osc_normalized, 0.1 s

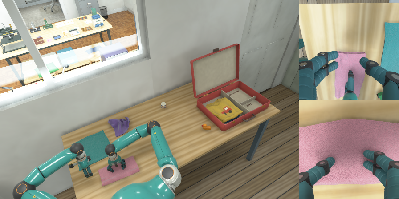R 438 -18 26, 2 0 -100, -8 -100 0, 55, tips 0 -36 145, 12 35 147, -12 35 147. L 437 153 161, 1 0 -100, 100 -7 1, 40, tips 0 29 145, 12 -28 147, -12 -28 146. Base. Camera -380 29 1334, 68 -29 -67, -46 -88 -9

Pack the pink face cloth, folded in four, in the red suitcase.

[0.002, -0.002, -0.015, 0.000, 0.000, 0.000, 0.13, 0.000, 0.000, 0.000, 0.000, 0.000, 0.000, 0.000, 0.000, 0.000, 0.000, 0.000, 0.000, 0.000, 0.000, 0.000, 0.36, 0.000, 0.000, 0.000, 0.000, 0.000, 0.000, 0.000, 0.000, 0.000, 0.000, 0.000, 0.000]
